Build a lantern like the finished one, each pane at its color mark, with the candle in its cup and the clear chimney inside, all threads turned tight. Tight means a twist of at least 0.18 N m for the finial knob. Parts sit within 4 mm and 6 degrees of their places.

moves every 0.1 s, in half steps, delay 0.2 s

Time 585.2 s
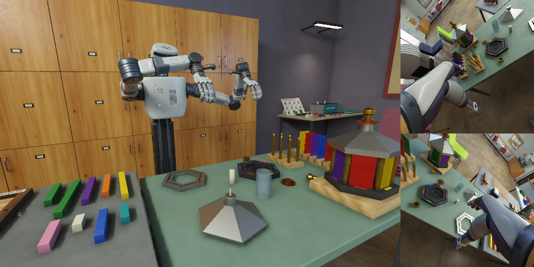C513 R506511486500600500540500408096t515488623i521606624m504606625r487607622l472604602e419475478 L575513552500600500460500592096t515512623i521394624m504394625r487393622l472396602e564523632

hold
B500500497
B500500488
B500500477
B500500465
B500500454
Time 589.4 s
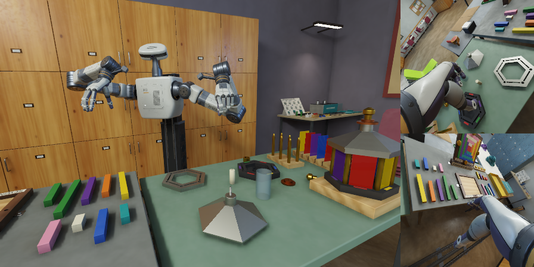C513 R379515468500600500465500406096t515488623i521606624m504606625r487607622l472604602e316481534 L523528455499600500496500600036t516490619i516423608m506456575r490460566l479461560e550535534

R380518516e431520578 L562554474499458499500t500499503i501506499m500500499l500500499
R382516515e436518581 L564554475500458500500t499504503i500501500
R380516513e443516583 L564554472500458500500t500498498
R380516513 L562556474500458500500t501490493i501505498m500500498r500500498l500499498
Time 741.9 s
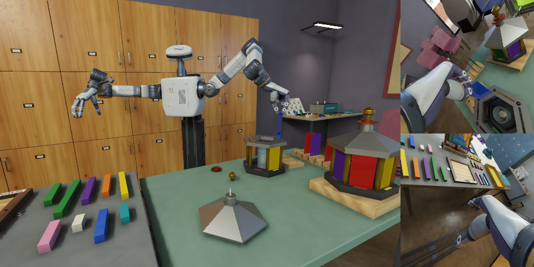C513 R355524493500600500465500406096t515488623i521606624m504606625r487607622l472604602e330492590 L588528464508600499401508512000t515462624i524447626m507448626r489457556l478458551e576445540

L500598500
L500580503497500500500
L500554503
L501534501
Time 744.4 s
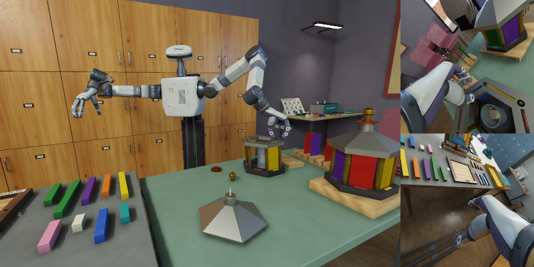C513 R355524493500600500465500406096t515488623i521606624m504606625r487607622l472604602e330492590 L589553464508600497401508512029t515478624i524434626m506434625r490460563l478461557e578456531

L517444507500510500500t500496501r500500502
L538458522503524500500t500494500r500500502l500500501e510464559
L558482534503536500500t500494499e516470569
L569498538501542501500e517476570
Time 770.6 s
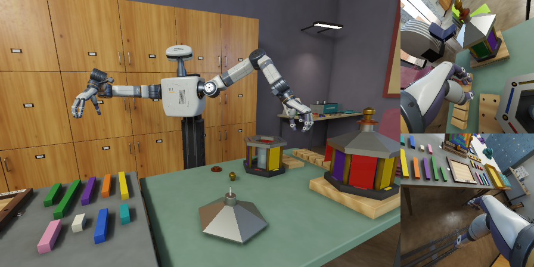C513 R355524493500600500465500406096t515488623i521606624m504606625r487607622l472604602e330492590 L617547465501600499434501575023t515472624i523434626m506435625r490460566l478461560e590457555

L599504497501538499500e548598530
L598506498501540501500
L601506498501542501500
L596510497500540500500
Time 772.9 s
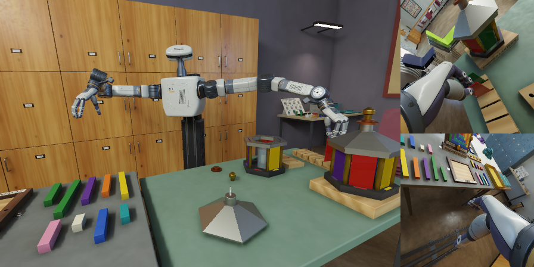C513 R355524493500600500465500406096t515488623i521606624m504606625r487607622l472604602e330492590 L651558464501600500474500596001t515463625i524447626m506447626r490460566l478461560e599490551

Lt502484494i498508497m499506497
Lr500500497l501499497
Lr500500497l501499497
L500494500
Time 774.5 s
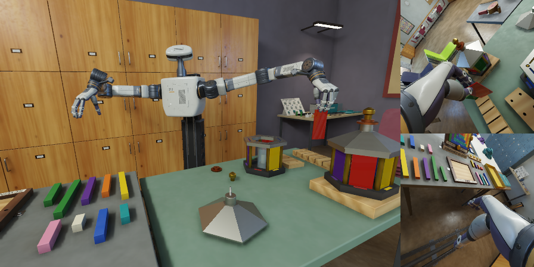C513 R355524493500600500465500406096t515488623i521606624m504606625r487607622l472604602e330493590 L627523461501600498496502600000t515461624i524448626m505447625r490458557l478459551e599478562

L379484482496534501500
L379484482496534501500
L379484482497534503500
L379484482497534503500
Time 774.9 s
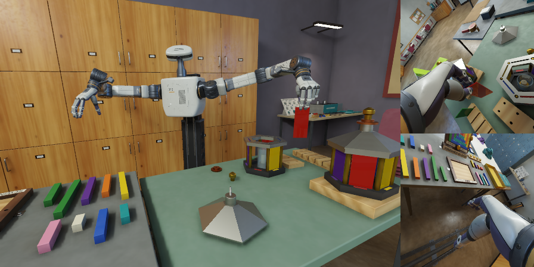C513 R355523493500600500465500406096t515488623i521606624m504606625r487607622l472604602e330492590 L604520457499600496519504598000t515461624i524448626m505447625r490458556l478459551e599478563

L379484482497532503500
L381484484496532501500
L383488484497532500500
L392496484499530501500
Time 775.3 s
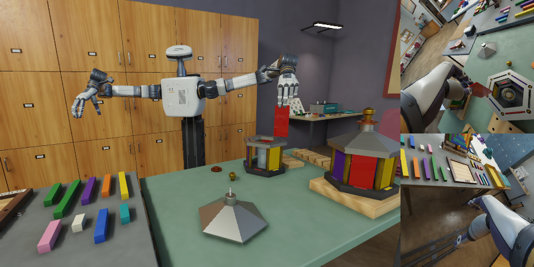C513 R355524493500600500465500406096t515488623i521606624m504606625r487607622l472604602e330492590 L581517454497600494540507591000t515461624i524448626m505447625r490458556l478459551e599482557

L426518489499522501500
L465536494
L492532500
hold
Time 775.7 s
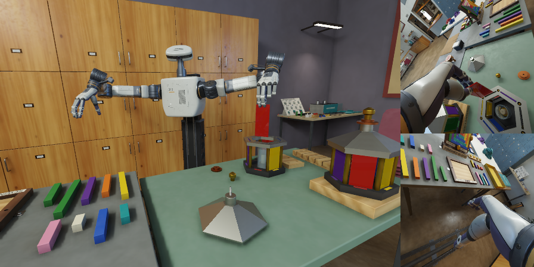C513 R355524492500600500465500406096t515488623i521606624m504606625r487607622l472604602e330492590 L562518451496600493555508583000t515461624i524448626m505447625r490458556l478459551e598486551

L500502500
hold
hold
hold
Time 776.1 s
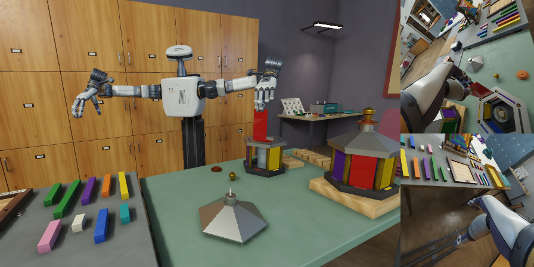C513 R355523493500600500465500406096t515488623i521606624m504606625r487607622l472604602e330492590 L562521451496600493556508583000t515461624i524448626m505447625r490458556l478459551e598486551

hold
L510500491511498509500
L518502484519496518500
L516508485516496515500
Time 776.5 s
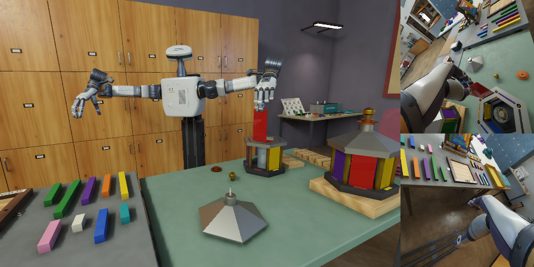C513 R355523493500600500465500406096t515488623i521606624m504606625r487607622l472604602e330492590 L562521451496600493556508583000t515461624i524448626m505447625r490458556l478459551e598487550

L509510492
L504508499i498509496
L504506499500500500500
L507504496
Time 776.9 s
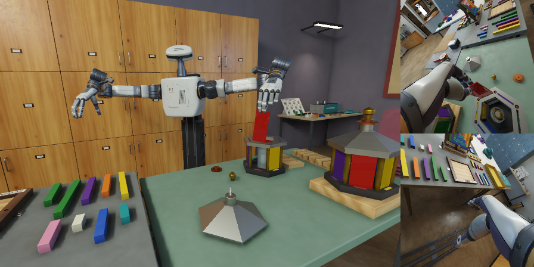C513 R355524492500600500465500406096t515488623i521606624m504606625r487607622l472604602e330492590 L564522449488599502553505584000t515461624i524448626m505447625r490458556l478459551e597490546

L509506492
L506508495
L500510500499500499500
L482510513492500488500
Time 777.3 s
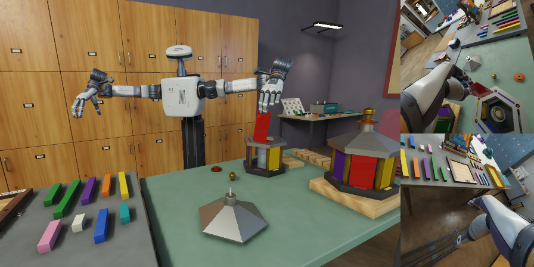C513 R355524493500600500465500406096t515488623i521606624m504606625r487607622l472604602e330492590 L566523448488599502553505584000t515461624i524448625m505447625r490458556l478459551e597491546

L468512524487500479500
L471508521487500482500
L485504511
hold
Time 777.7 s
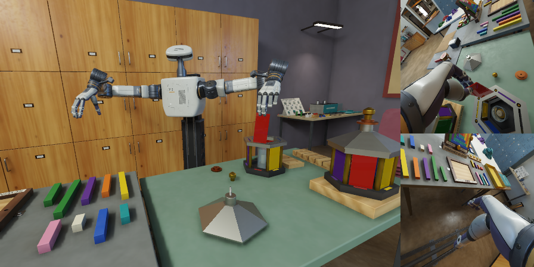C513 R355524493500600500465500406096t515488623i521606624m504606625r487607622l472604602e330492590 L562526451496600497554505584000t515461624i524448625m505447625r490458556l478459551e598486551

hold
hold
hold
L499498501
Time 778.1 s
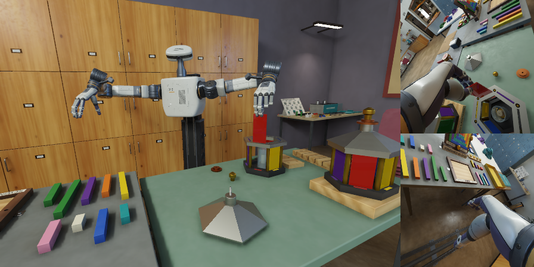C513 R355524492500600500465500406096t515488623i521606624m504606625r487607622l472604602e330492590 L562526451498600495554506584000t515461624i524448625m505447625r490458556l478459551e598486551

hold
hold
L500530500
L500562500
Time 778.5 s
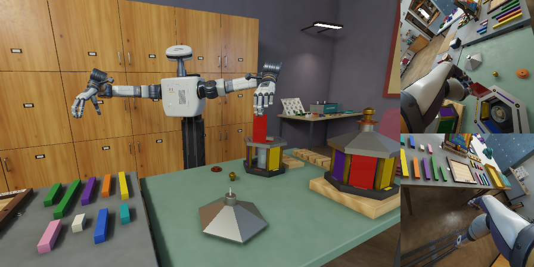C513 R355524493500600500465500406096t515488623i521606624m504606625r487607622l472604602e330492590 L562526451498600495554506584000t515461624i524448625m505447625r490458556l478459551e598486551

L500594503500498500500
L501604501
L501596501499498499500
L500578500499498499500
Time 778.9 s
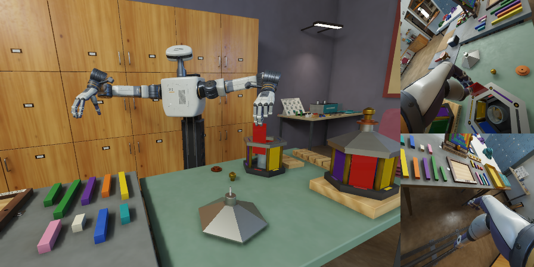C513 R355524493500600500465500406096t515488623i521606624m504606625r487607622l472604602e330492590 L562541451498600495553506585000t515461624i524448625m505447625r490458556l478459551e598486551

L500552500
L500532500
L500514500
L500506500
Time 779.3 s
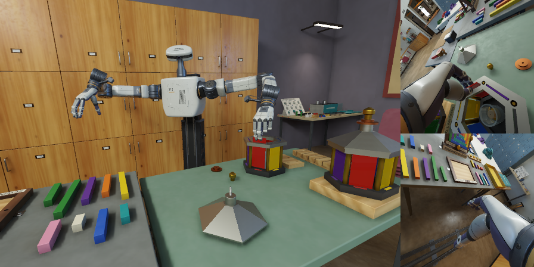C513 R355524493500600500465500406096t515488623i521606624m504606625r487607622l472604602e330492590 L562553451498600494552506585000t515461624i524448625m505447625r490458556l478459551e598487550

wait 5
Lt501493498i499505499m500503499
Lt499500500i500501500m500501500
Lt500502500i500498500m500498500
Lt500504500i500495500m500496500
Lt501510499i500488500m500489499r500501502l500501501
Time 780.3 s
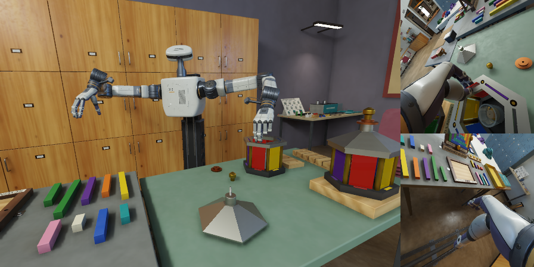C513 R355524493500600500465500406096t515488623i521606624m504606625r487607622l472604602e330492590 L562554451498600494552506585001t514463624i524447626m506446625r490458556l478459551e598487550

Lt501509500i500487500m500490500r501503503l501503503
Lt500509500i500492499r500501506l501502505
Lt500502501i500497500m501498501r500501504l501501503
Lr500500503l500500502
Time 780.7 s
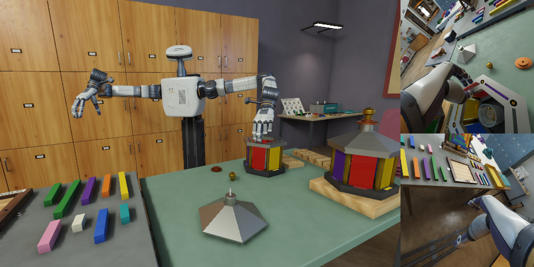C513 R355524493500600500465500406096t515488623i521606624m504606625r487607622l472604602e330492590 L562554451498600494552506585021t515472624i524435626m506436625r490460558l478461553e598487550

Lt500498500r500500502l500499503
Lr500500502l500500504
Lr500500502
Lr500500502
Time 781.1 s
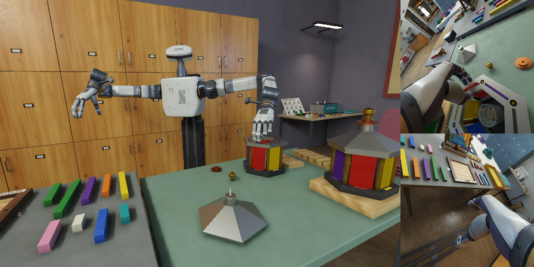C513 R355524493500600500465500406096t515488623i521606624m504606625r487607622l472604602e330492590 L562554451498600494552506585023t515472625i524434626m507435626r490460563l478461557e598487550

Lr500500502
hold
Lr500500501
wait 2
L500482500501504501500
L503466500503508503500
L504468499503508503500
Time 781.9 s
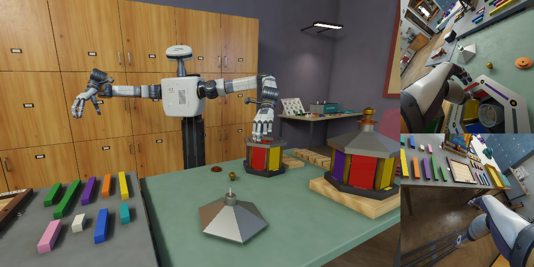C513 R355524493500600500465500406096t515488623i521606624m504606625r487607622l472604602e330492590 L562554451498600494553506585022t515471624i524434626m507435626r490460566l478461559e598487550

hold
hold
hold
hold
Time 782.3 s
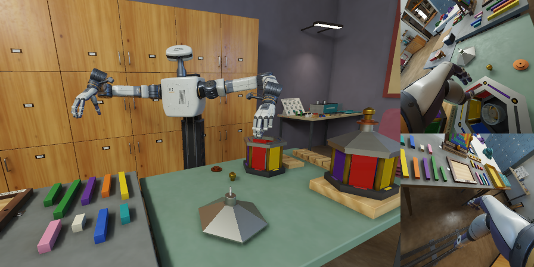C513 R355524493500600500465500406096t515488623i521606624m504606625r487607622l472604602e330492590 L562549451496600496556506583022t515471624i524434626m507435626r490460566l478461559e598487550

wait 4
L500506500t500496500i500506500m500506500
L500512500
L500518500t500496500i500507499m500506499
L500518500t500496500i500507499m500506499
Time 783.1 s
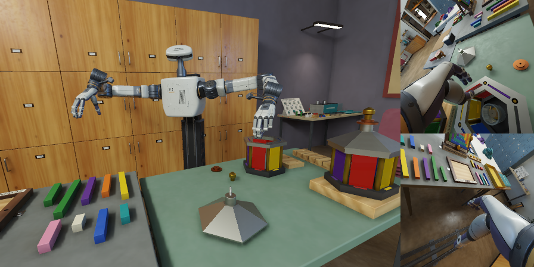C513 R355524493500600500465500406096t515488623i521606624m504606625r487607622l472604602e330492590 L562550451496600496556506583017t515470624i524437626m507438626r490460566l478461559e598488549

L500516503500498500500t500496500i500506500m500505500
L500512500t500496500m500504500
L500506500t500496500i500505500m500505500
Lt500496500
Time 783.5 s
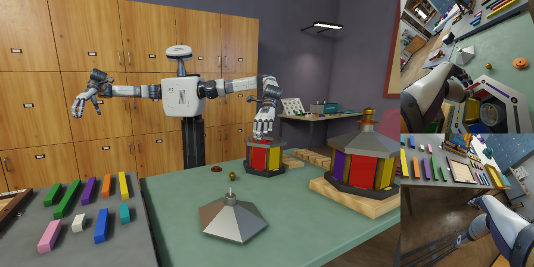C513 R355524493500600500465500406096t515488623i521606624m504606625r487607622l472604602e330492590 L562553451496600495555506583005t515465624i524445626m507445625r490460566l478461559e598488549

Lt500499500m500501500
Lt500494498i499502499m499502499
Lt501489496i498505498m499504497r500500497l501500497
Lt502485494i498506497m499506496
Li498507497r500500497
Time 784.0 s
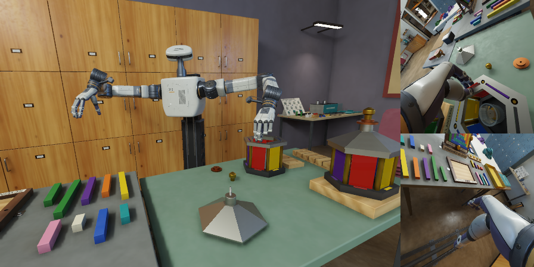C513 R355524493500600500465500406096t515488623i521606624m504606625r487607622l472604602e330492590 L562553451496600495555506583000t515462624i524447626m506447625r490460564l479461558e598488549

Li498508497m500507497r500500497l501499497
Lt501487496
Lr500500497
Lm499507497r500500497l500500498
hold
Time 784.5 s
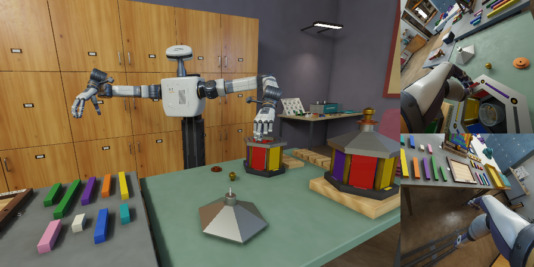C513 R355524493500600500465500406096t515488623i521606624m504606625r487607622l472604602e330492590 L562553451496600495555506583000t515462624i524448625m507448625r490460560l479460555e598488549

Lr500499497l500500498
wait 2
L500496500r499499499l500499499
L500492500
L497494500500500497500
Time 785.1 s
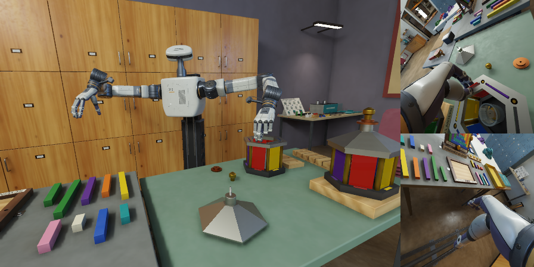C513 R355524493500600500465500406096t515488623i521606624m504606625r487607622l472604602e330492590 L562553451496600495555506583000t515462624i524448625m507448625r490459557l479460552e598488549

L496498498500500494500r500498499l500499499
L496502498500500494500
hold
L500504500
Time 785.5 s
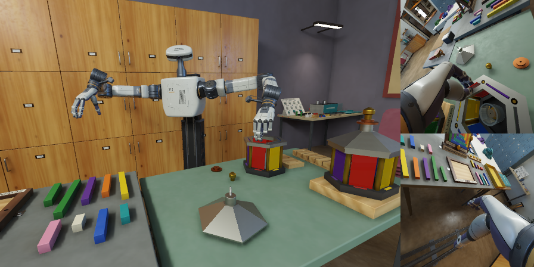C513 R355524493500600500465500406096t515488623i521606624m504606625r487607622l472604602e330492590 L562553451499600496555504583000t515462624i524448625m507448625r490458556l478458551e598488549

L500504500
L500506500
hold
L500504500
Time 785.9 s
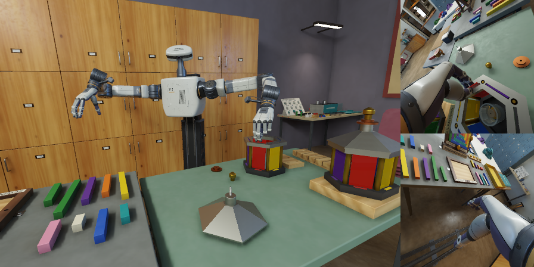C513 R355524493500600500465500406096t515488623i521606624m504606625r487607622l472604602e330492590 L562553451500600496555504583000t515462624i524448625m507448625r490457556l478458551e598488549

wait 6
L500500500
L500496500
L499494501499500499500
L499496501496498498500
L499498501496498498500
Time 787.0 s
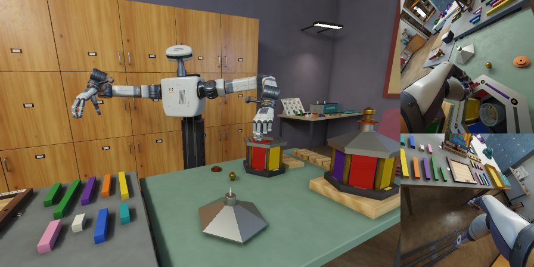C513 R355524493500600500465500406096t515488623i521606624m504606625r487607622l472604602e330493590 L562553451500600496555504583000t515462624i524448625m507448625r490457556l478458551e598488549

hold
L500502500t502486495i498507498
L501504499
L501506499
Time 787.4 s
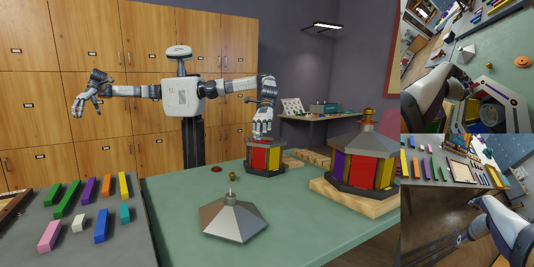C513 R355523493500600500465500406096t515488623i521606624m504606625r487607622l472604602e330492590 L561553451500600494555505584000t515462624i524448625m507448625r490457556l478458551e598487549

L500504500
hold
L500504500
hold
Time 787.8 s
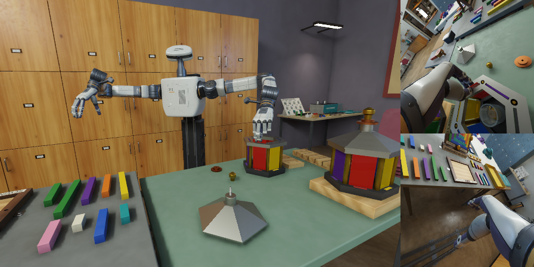C513 R355523493500600500465500406096t515488623i521606624m504606625r487607622l472604602e330492590 L561553451500600494555505584000t515462624i524448626m507448625r490457556l478458551e598487549

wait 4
L501498499
L501494499
L501494499500500503500
L500496500500502508500
hold
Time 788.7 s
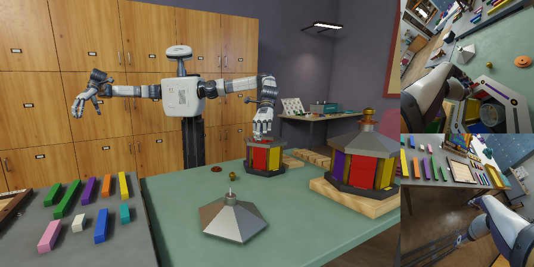C513 R355524493500600500465500406096t515488623i521606624m504606625r487607622l472604602e330493590 L562553451500600494555505584000t515462624i524448626m507448625r490457556l478458551e598487549

L500502500
hold
L500506500
hold
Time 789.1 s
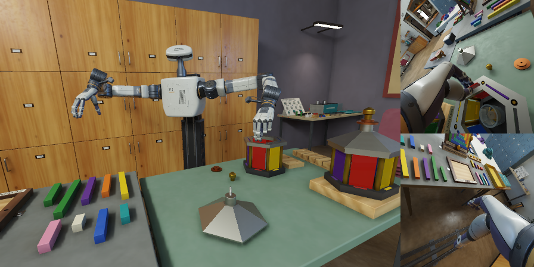C513 R355523493500600500465500406096t515488623i521606624m504606625r487607622l472604602e330492590 L561553451497600494555507583000t515462624i524448626m507448625r490457556l478458551e598488549

L501504501
hold
L500502500
hold
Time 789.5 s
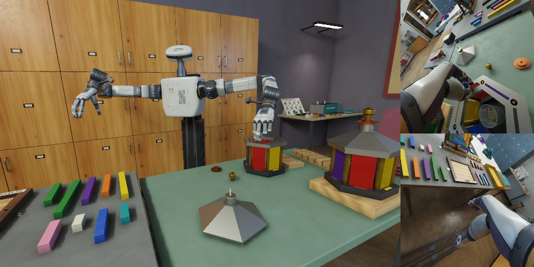C513 R355524493500600500465500406096t515488623i521606624m504606625r487607622l472604602e330492590 L562554451497600494555507583000t515462624i524448626m507448625r490457556l478458551e598488549

hold
L500500500
hold
hold
Lt501493498i499504499m499503499
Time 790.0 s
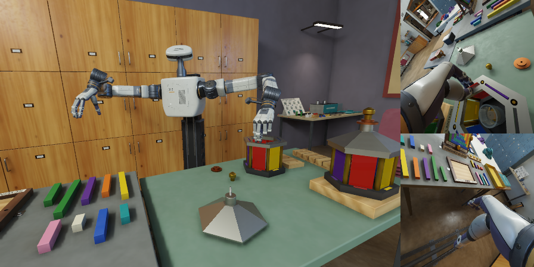C513 R355524493500600500465500406096t515488623i521606624m504606625r487607622l472604602e330492590 L561554451497600494555507583000t515462624i524448626m507448625r490457556l478458551e598488549

Lt500501500i500501500m500501500
Lt500502500i500497500m500498500
Lt500504500i501493501m500496500
Lt500510500i500487499m500488500r500501502l500501501
Lt500512500i499488498m500489500r500503503l501502505
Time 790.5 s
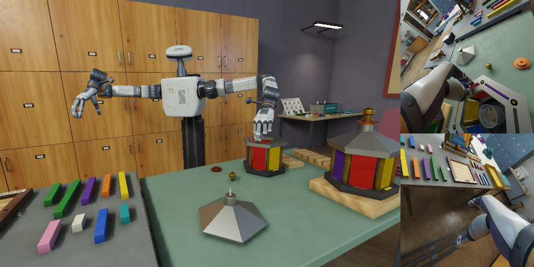C513 R355524493500600500465500406096t515488623i521606624m504606625r487607622l472604602e330492590 L561554451497600494555507583002t515464625i524448626m506447626r490457556l478458551e598488549

Lt500511500i499490499r500502506l500501504
Lt500502500i500495500r500501504l501502504
Lt500497500l500501504
Lr500500502l501501504
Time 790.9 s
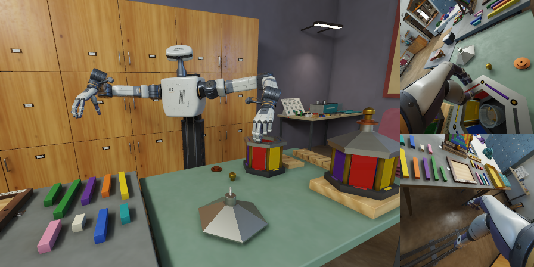C513 R355524493500600500465500406096t515488623i521606624m504606625r487607622l472604602e330492590 L561554451497600494555507583026t515476624i523435626m506435626r490459560l478460555e598488549

Lr500500502
Lr500500502
Lr500500502l500500501
Lr500500502
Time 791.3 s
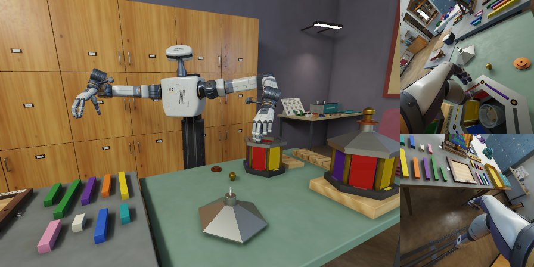C513 R355524493500600500465500406096t515488623i521606624m504606625r487607622l472604602e330492590 L561554451497600494555507583023t515472624i524434626m506435626r490459564l479461559e598488549

Lr500500502
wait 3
L503470500
L510444502500498500500
L542446502500488500500
L578470506503478500500
